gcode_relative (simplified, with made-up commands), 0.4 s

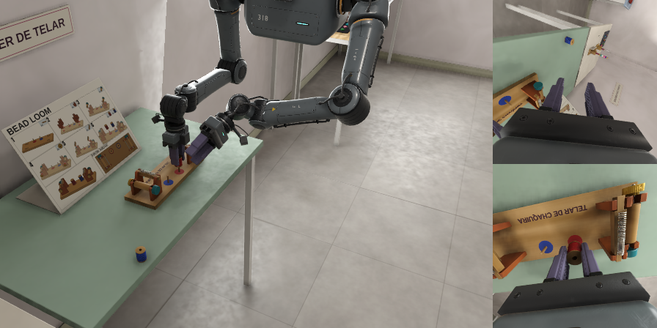R 346 -269 71, 0 -1 -100, -100 -1 0, 26. L 480 -116 210, 83 -30 -47, 49 0 87, 41. Base. Camera 1426 497 952, -75 -35 -57, -43 90 1

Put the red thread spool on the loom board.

T1 G91 G1 X-0.1 Y0.2 Z-4.2 A0.0 B0.0 C0.0 S0.0
